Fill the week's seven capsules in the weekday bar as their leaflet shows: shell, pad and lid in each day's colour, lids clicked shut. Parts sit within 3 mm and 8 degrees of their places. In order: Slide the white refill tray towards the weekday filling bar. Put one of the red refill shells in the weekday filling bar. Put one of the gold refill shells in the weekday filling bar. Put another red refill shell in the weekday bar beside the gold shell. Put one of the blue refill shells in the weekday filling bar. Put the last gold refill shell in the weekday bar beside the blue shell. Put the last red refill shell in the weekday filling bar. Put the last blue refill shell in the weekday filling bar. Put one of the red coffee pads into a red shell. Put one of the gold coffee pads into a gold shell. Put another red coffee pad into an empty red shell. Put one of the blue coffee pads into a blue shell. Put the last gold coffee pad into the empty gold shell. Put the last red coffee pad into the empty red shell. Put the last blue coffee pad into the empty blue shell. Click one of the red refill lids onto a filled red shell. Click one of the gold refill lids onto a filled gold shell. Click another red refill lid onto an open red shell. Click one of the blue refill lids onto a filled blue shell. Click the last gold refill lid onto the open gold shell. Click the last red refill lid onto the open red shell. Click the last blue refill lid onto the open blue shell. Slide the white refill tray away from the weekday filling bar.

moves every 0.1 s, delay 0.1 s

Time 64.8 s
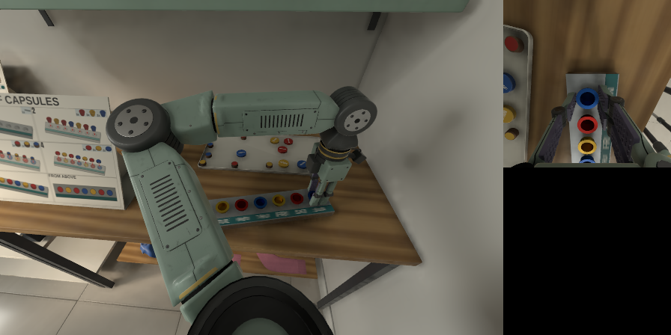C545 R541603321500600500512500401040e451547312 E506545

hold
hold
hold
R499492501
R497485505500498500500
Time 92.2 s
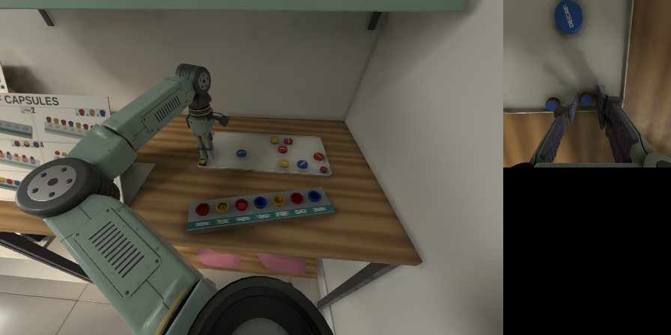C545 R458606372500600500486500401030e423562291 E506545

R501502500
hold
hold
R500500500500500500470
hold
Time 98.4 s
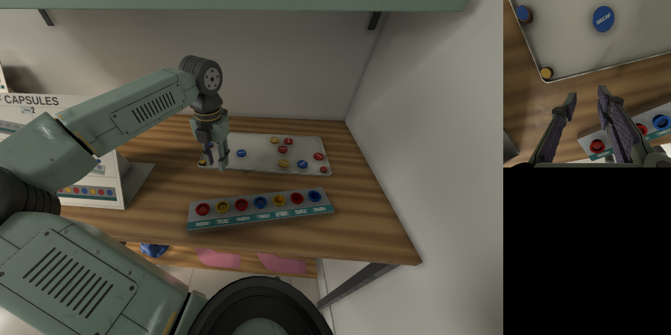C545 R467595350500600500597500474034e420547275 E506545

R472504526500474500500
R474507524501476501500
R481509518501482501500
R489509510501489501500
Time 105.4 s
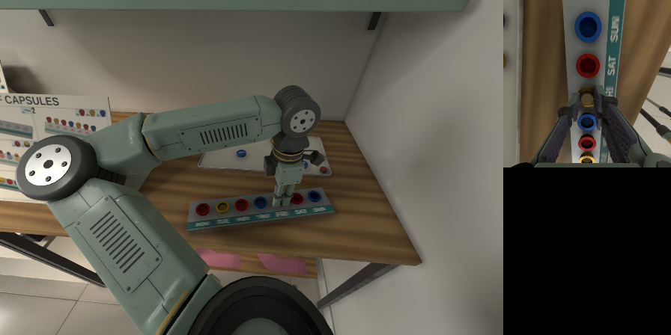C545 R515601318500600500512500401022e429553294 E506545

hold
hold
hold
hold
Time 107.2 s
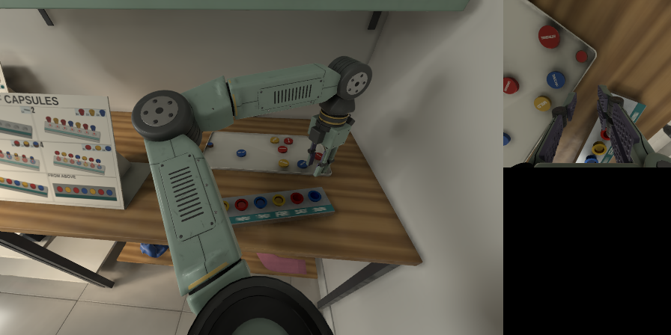C545 R549596345499600499551500414034e466546319 E506545

R521509519501492500500
R513510512501495500500
R505507505
hold
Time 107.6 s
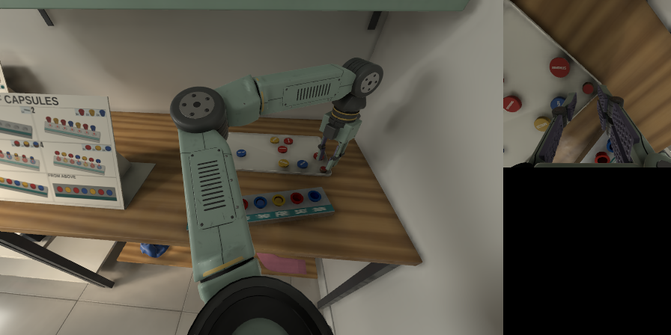C545 R558599352499600500560500420034e474547322 E506545

hold
R501505499
R502510498
R501512498
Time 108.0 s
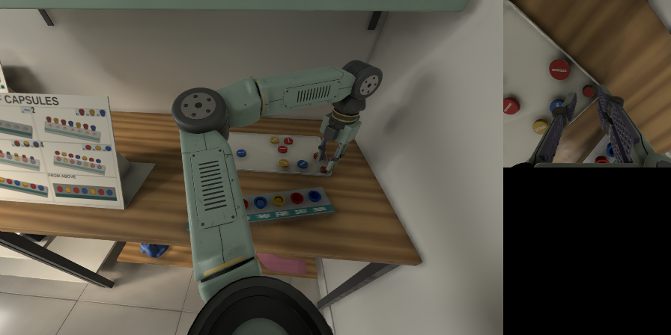C545 R558601352500600500560500420034e473548322 E506545

R500510499
R500509500
R500507501
R499503502
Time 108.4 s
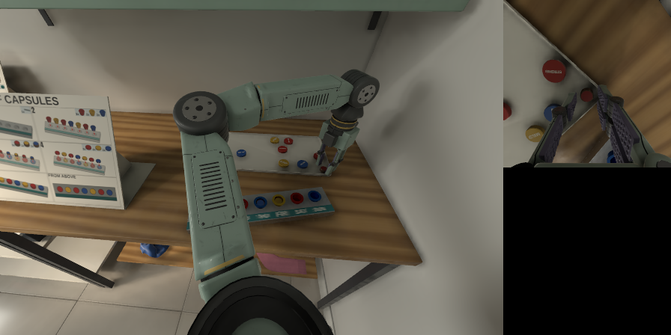C545 R558605352500600500560500420034e473549323 E506545

R497500504
R494500507
R493500509
R492500510
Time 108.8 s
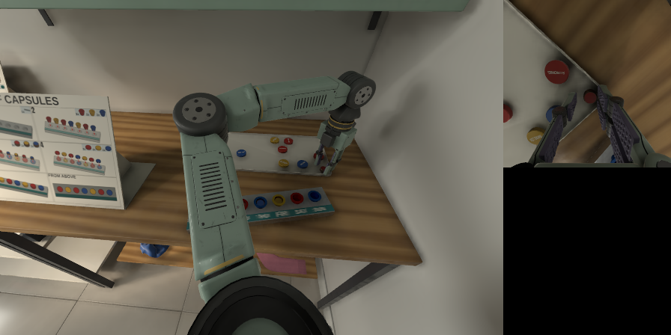C545 R557605353500600500560500420034e472550323 E506545

R491501511
R492501510
R495501507
R499500502
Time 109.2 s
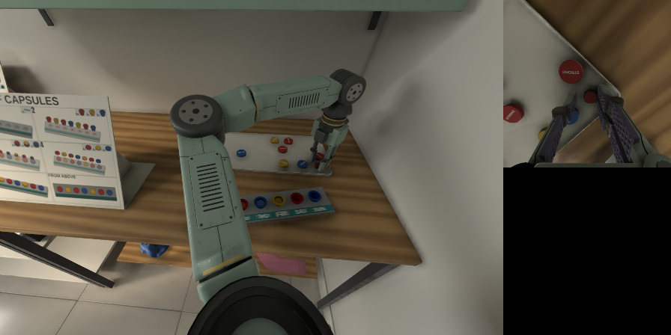C545 R554606358500600500560500420034e471550323 E506545

R501500498
R502501498
R501502499
hold
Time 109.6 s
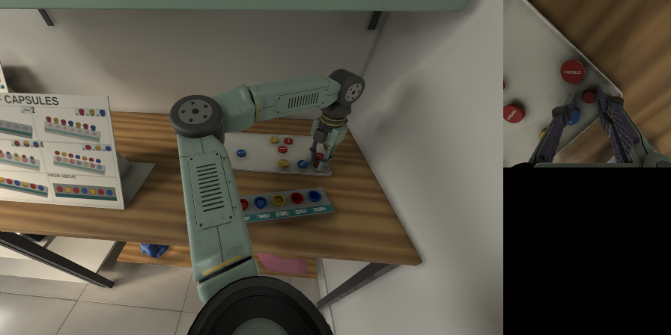C545 R554606358500600500560500420034e471550323 E506545

hold
R500500500500500500466
hold
hold
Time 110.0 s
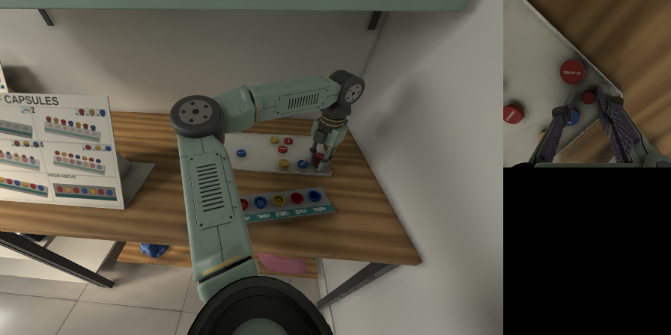C545 R554606358500600500560500420033e471551323 E506545

hold
hold
hold
hold
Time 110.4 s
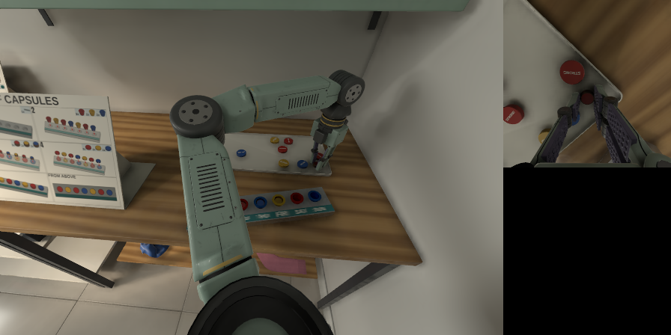C545 R554606358500600500560500420022e471551323 E506545

hold
hold
hold
R500492500
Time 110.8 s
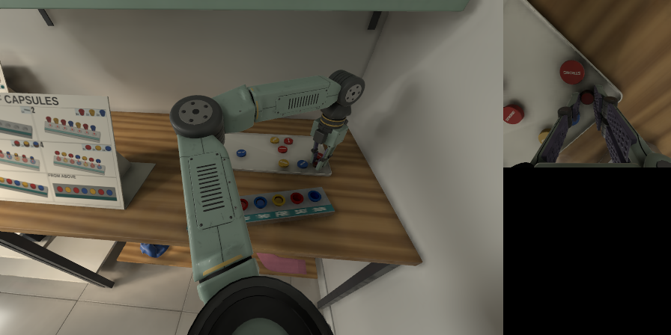C545 R554606358500600500560500420021e471551323 E506545

R499483498
R495474491500503500500
R489471483500507500500
R482476472500511500500
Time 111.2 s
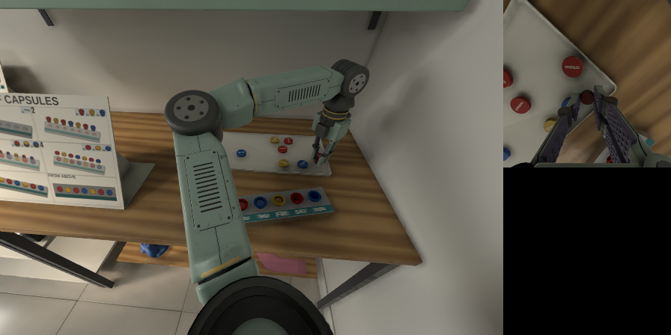C545 R552597354500600501556501417021e468546320 E506545

R476485464500514500500
R473494459499516500500
R473498457499516500500
R473501457499516501500
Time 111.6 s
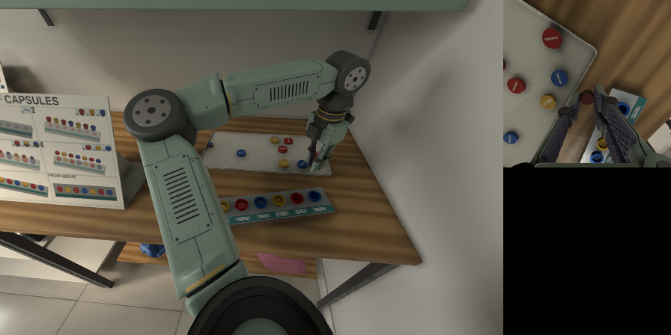C545 R541593338501600501537501407021e454545313 E506545

R473502458499516501500
R477503463498514501500
R481504470498512500500
R487505479499509500500
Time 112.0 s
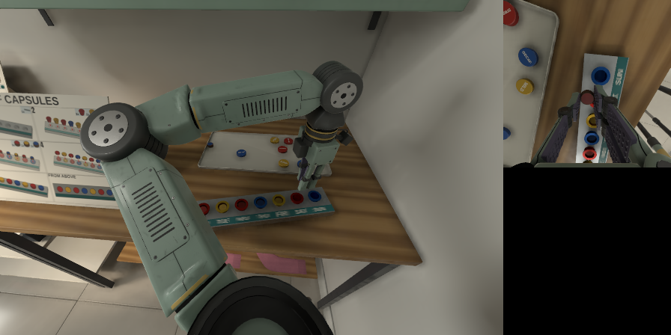C545 R531594322500600501517501401021e443548306 E506545

R491505487499505500500
R496503494499502501500
hold
hold
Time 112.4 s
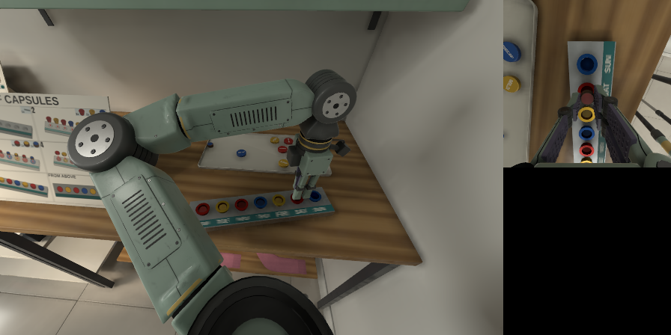C545 R528595319500600500512500401021e440549305 E506545

hold
R500505500
R500510500
R500511501
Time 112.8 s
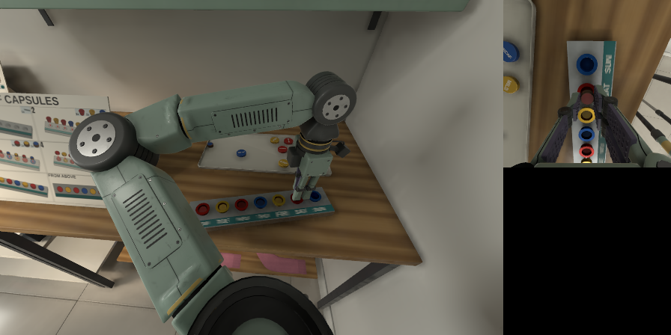C545 R528597319500600500512500401021e440550305 E506545

R500508500
R500507500
R500505500
R500504500
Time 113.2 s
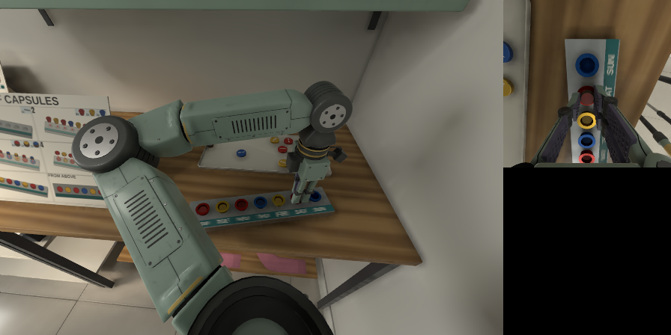C545 R528600319500600500512500401021e440552305 E506545

R500502500500500499512
hold
hold
hold
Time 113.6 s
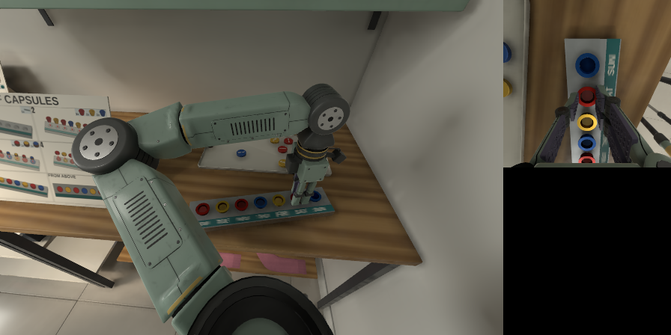C545 R528601319500600500512500401034e439552305 E506545

hold
hold
R499494500
R497488502
R490487510500499500500
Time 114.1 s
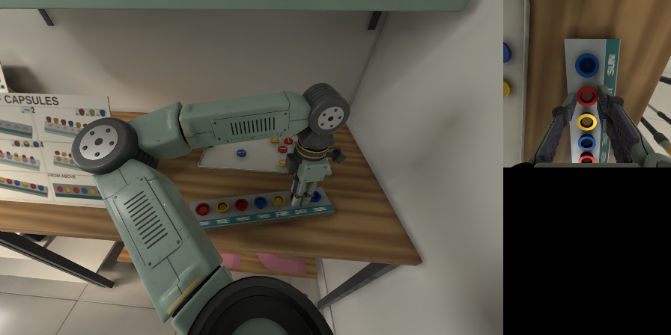C545 R528599319500600500512500401034e439551305 E506545

R480491519500497500500
R470494528500495500500
R464497534500495500500
R460499537500495501500e484502483
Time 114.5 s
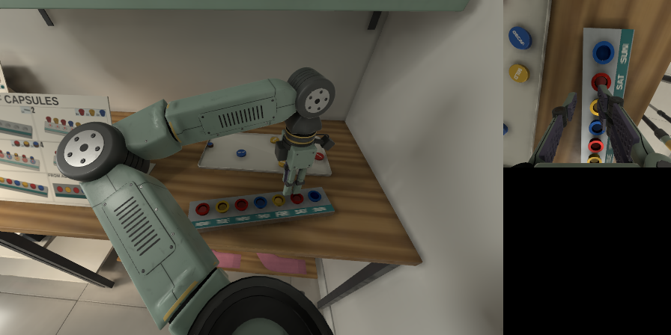C545 R518595328501600500517500401034e433554300 E506545

R460501537500494501500e487493481
R460500537501494501500e490495485
R459500538501494501500
R459500538501494500500
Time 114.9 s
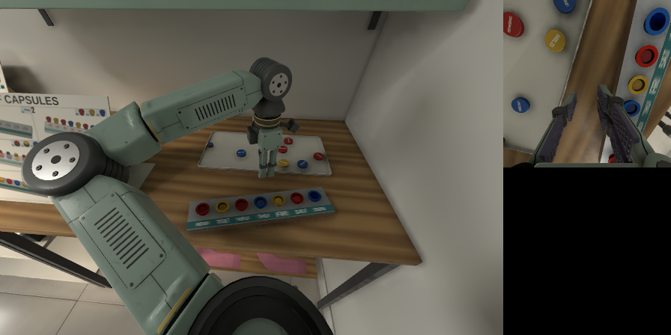C545 R502595344500600500525500403034e429553294 E506545

R459500538501494500500
R460500537501494501500
R459500538500494501500
R461500537500495501500
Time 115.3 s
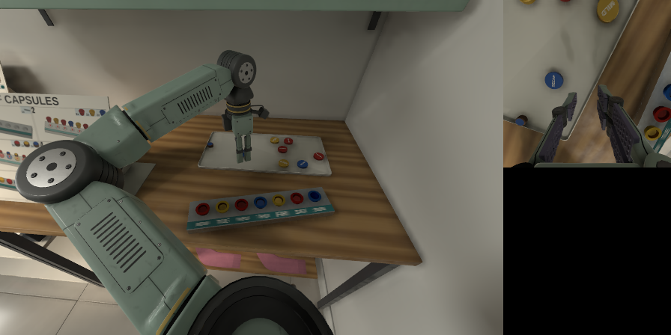C545 R485595361501600500534499406034e428555294 E506545

R461500538501494501500
R461501538501494501500
R462502537501494500500
R467505532501495500500
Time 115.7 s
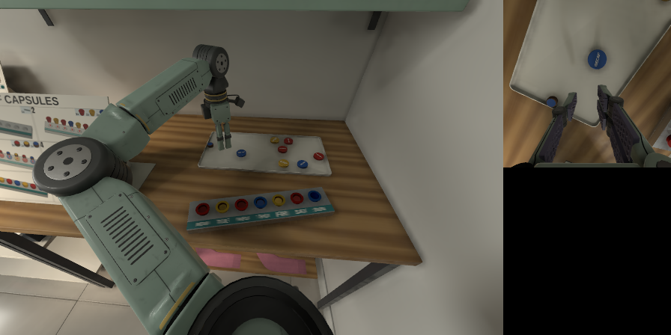C545 R468595377501600499542499409034e431556299 E506545

R472507527501496501500
R481509519
R489509512501499501500
R495506506
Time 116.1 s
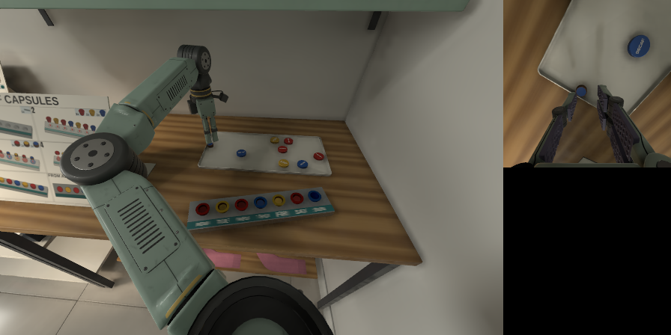C545 R457598387501600499546499411034e434558303 E506545

hold
hold
R501500500
hold
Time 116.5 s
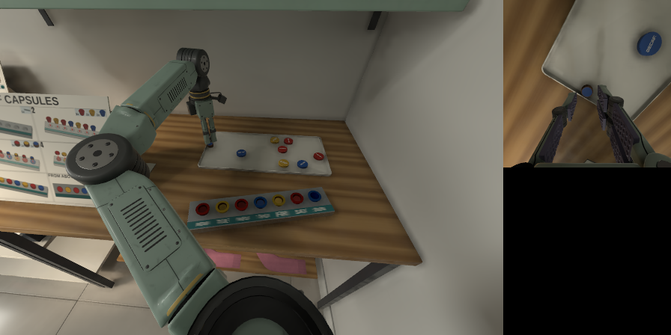C545 R457599388500600500546500411034e434558303 E506545

hold
R501504500501495500500
R501509500501491500500
R500512500500492500500
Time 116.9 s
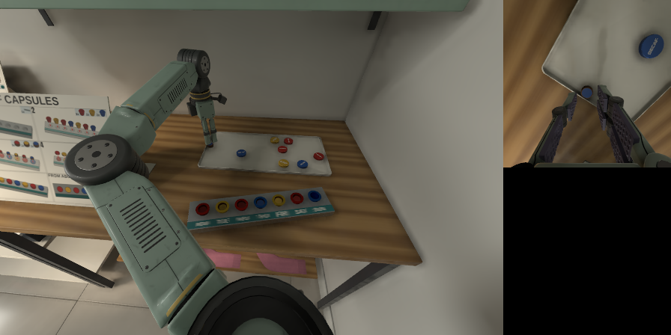C545 R457601388500600501552501414034e433559302 E506545

R500512500500495500500
R500510500
R500507499
R501504498
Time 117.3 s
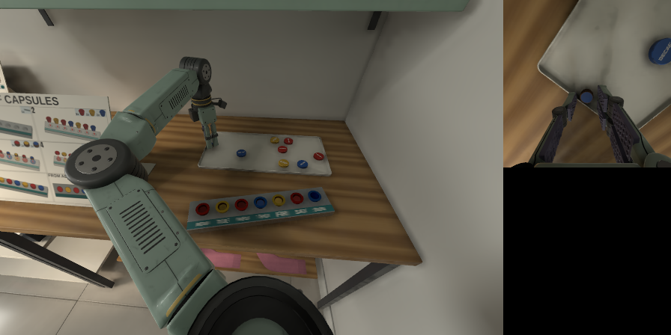C545 R457605388500600501556501417034e433561302 E506545

R503501496
R505500493
R506500491
R507500489
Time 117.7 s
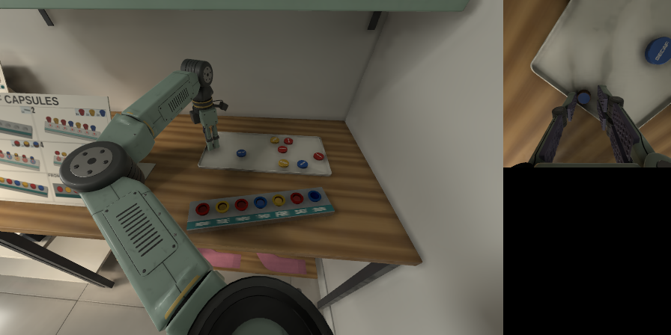C545 R459606385500600501555501417034e431561300 E506545

R508500489
R507500490
R505500493
R501500498
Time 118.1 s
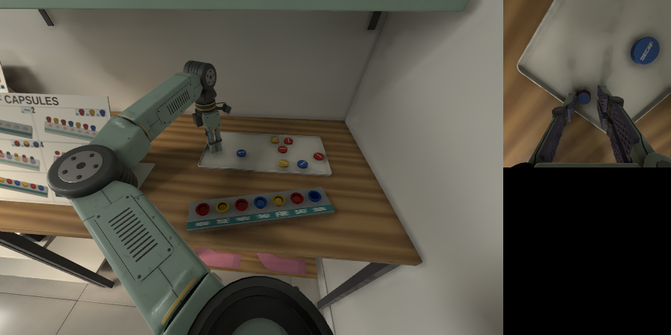C545 R461606381500600501555501417034e429561298 E506545

R499500502
R498501503
R499502501
R500502500
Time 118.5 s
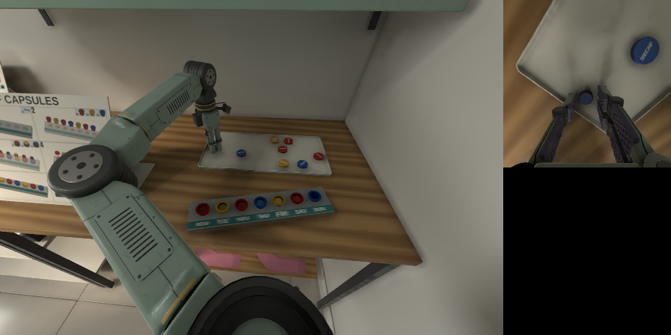C545 R461606382500600501555501417034e429561298 E506545

R500501500
hold
R500500500500500500466
hold
hold
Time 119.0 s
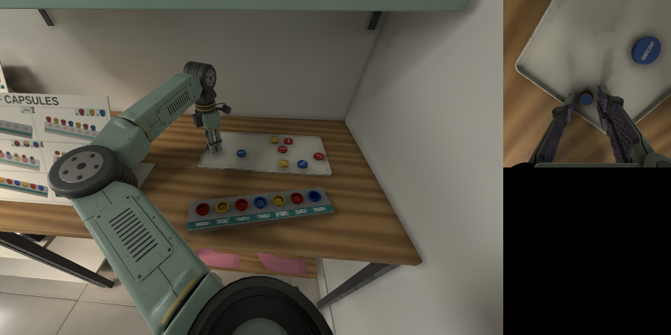C545 R461606382500600501555501417029e429561298 E506545

hold
hold
hold
hold
